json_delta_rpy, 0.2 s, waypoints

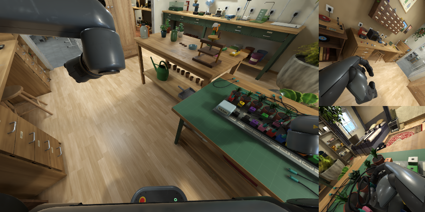R 382 -679 73, 81 -39 -44, -52 -83 -21, 6, tips 18 31 107, 25 62 109, 6 44 75, -13 40 67. L 507 242 345, 90 19 -40, 31 -91 27, 5, tips 17 -31 108, 25 -61 109, 6 -44 75, -13 -40 66. Base. Head -1 47. Camera 129 -2 527, 68 -2 -74, -3 -100 0

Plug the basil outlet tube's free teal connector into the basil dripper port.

{"right": {"position": {"x": 1.2, "y": -0.2, "z": 0.7}, "grip": 0.00, "thumb": {"thumb_x": 0.0, "thumb_y": 7.0, "thumb_z": 0.0}, "index": {"index_x": 0.0, "index_y": -5.0, "index_z": 0.0}, "middle": {"middle_x": 0.0, "middle_y": 0.0, "middle_z": 0.1}, "ring": {"ring_x": -0.1, "ring_y": 0.0, "ring_z": 0.1}}, "left": {"thumb": {"thumb_x": 0.3, "thumb_y": -0.4, "thumb_z": -0.3}, "index": {"index_x": 0.6, "index_y": 0.0, "index_z": 0.0}, "middle": {"middle_x": 0.0, "middle_y": 0.1, "middle_z": 0.1}, "ring": {"ring_x": -0.1, "ring_y": -0.1, "ring_z": -0.1}}}
